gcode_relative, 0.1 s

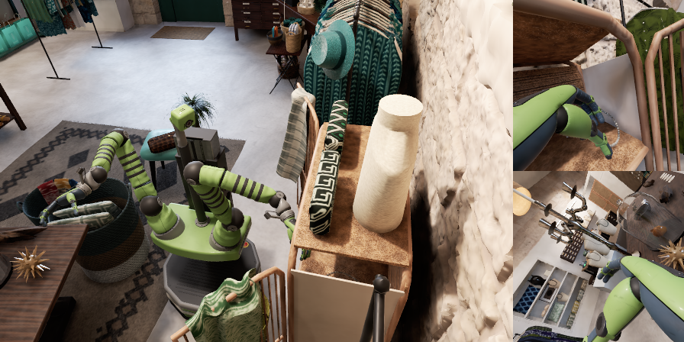R 506 -284 367, 91 42 -1, 41 -89 -17, 118, tips 15 -28 141, 23 110 144, 6 110 144. L 319 623 143, 58 21 -78, -37 -79 -49, 42, tips 15 -12 147, 23 -69 143, 6 -69 143. Camera 1180 779 1375, -71 -25 -66, -27 96 -7

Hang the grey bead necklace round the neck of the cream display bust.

T1 G91 G1 X-0.1 Y0.3 Z0.1
T2 G91 G1 X-2.1 Y22.5 Z-6.8 A0.7 B1.9 C-1.2 S42.1
